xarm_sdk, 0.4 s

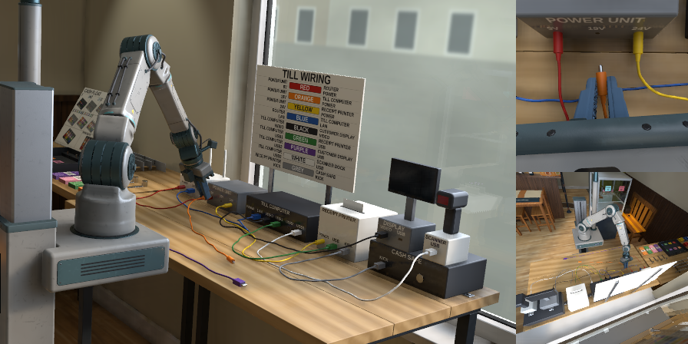R 574 334 879, 45 6 -89, 11 -99 0, 12. Base. Camera -694 -1531 1410, 61 77 -19, 79 -61 7
arm.set_servo_cartesian([574.3, 334.4, 879.0, -179.7, -26.8, 6.4])
arm.set_gripper_position(90)
base.move(0.0, 0.0, 0.0)

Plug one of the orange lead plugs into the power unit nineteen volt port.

arm.set_servo_cartesian([597.0, 341.5, 857.6, -180.0, -26.9, 1.7])
arm.set_gripper_position(0)
base.move(0.2, 0.0, 0.0)
